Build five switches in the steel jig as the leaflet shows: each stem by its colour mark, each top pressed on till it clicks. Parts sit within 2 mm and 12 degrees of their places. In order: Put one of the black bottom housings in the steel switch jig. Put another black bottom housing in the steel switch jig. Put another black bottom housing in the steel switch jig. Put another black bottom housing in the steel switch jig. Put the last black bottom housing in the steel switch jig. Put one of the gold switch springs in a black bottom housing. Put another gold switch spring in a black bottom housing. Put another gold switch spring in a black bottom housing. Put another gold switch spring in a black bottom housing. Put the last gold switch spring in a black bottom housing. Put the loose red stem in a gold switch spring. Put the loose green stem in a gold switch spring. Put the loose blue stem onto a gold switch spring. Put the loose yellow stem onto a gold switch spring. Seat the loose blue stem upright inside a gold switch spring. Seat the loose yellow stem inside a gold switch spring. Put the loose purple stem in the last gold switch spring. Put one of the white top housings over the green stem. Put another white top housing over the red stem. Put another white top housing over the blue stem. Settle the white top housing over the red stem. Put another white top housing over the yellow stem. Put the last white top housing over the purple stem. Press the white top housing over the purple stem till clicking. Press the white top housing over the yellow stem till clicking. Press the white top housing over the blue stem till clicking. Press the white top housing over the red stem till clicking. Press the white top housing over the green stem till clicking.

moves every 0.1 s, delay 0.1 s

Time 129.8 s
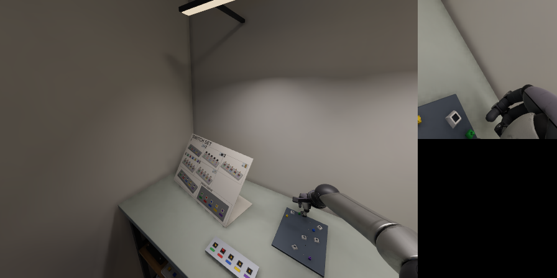C522 R603631373494600501529500596015t514520591i514558592m506537562r492534555e590571277

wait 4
R498498499
hold
R498498499
hold
hold
R499503499t500505500i501495500
R499507499
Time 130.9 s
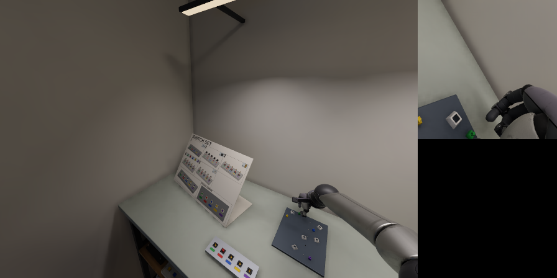C522 R603631373494600501529500596015t514520591i514558592m506537562r492534555e590571277

R499510499i501495500
R499510499i500495500
R499507499t500502500i500495500
R499504499i500495500
Rt500503500i501495500
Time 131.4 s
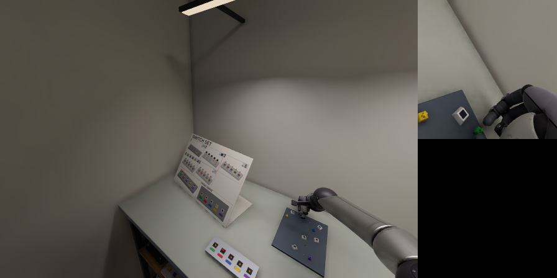C522 R603635373494600501529500596006t514525591i515551592m506537562r492534555e590573278

Rt500503500i501495500
Rt500503500i501495500
Rt500504499i500496499
Rt500504499
Rt500500499i500499499
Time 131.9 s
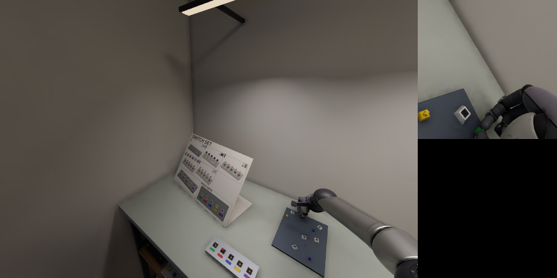C522 R603636373494600501529500596000t514529591i516544592m506537562r492534555e590573278

Rm500500499
Rr500500499
R499498499
R499497499t500501500
R499493499
